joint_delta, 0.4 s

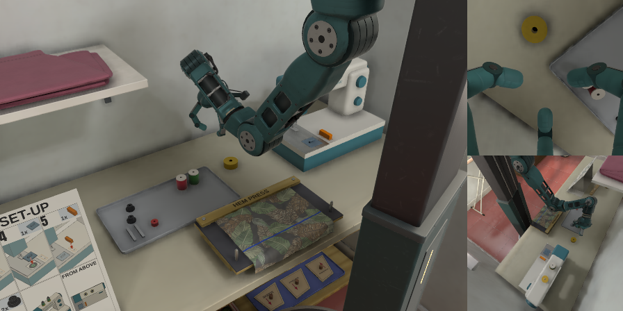R joints 5 27 97 -43 -110 -119, 508 -106 147, 0 0 -100, -7 100 0, 53, tips 0 -35 139, 30 17 140, -30 17 140. Torso joints 677. Base. Camera -260 671 771, 56 -62 -55, -75 -66 -2

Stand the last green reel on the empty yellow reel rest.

R388471421497503665499t500500500i501500499m499500499 B500500500
